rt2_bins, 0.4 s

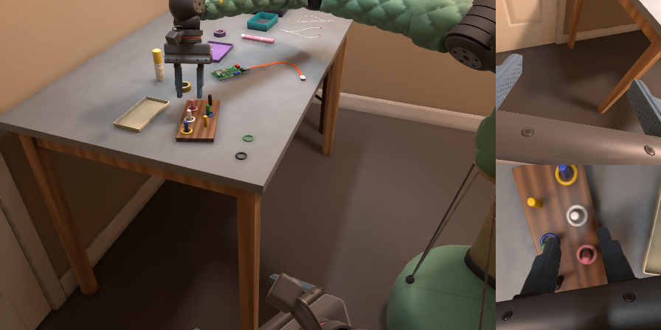R 623 -652 76, 22 28 -93, 78 -63 0, 39. L 890 -34 141, 9 -88 -47, -100 -9 -3, 110. Camera 1053 209 591, -45 -64 -62, -82 58 0

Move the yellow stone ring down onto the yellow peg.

0 160 171 126 127 127 143 164 128 128 128 128 128 128 0
